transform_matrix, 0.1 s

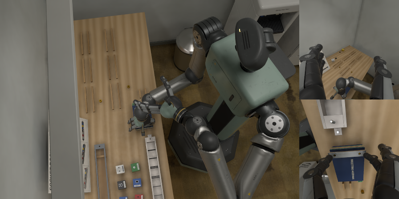R 458 -140 64, 0 1 -100, 94 -34 0, 81, tips 0 -53 146, 23 79 144, 0 45 147, -23 79 145. L 423 -106 622, 31 -92 -24, -94 -33 4, 126, tips 0 76 145, 23 -74 147, 0 -74 147, -23 -74 147. Base. Camera 626 278 1758, -15 -30 -94, -88 47 -1
right matrix: 0.337 0.941 -0.001 0.458 0.941 -0.337 0.012 -0.140 0.010 -0.005 -1.000 0.064; gripper: 0.081; thumb: 0.000 -0.053 0.146; index: 0.023 0.079 0.144; middle: 0.000 0.045 0.147; ring: -0.023 0.079 0.145
left matrix: 0.119 -0.943 0.312 0.423 -0.213 -0.331 -0.919 -0.106 0.970 0.043 -0.240 0.622; gripper: 0.126; thumb: 0.000 0.076 0.145; index: 0.023 -0.074 0.147; middle: 0.000 -0.074 0.147; ring: -0.023 -0.074 0.147
base: 0.000 0.000 0.000

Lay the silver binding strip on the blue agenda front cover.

right matrix: 0.337 0.941 -0.001 0.458 0.941 -0.337 0.012 -0.140 0.011 -0.005 -1.000 0.060; gripper: 0.065; thumb: 0.000 -0.036 0.145; middle: 0.000 0.020 0.144; ring: -0.023 0.079 0.144
left matrix: 0.119 -0.943 0.312 0.423 -0.214 -0.331 -0.919 -0.106 0.970 0.043 -0.241 0.622
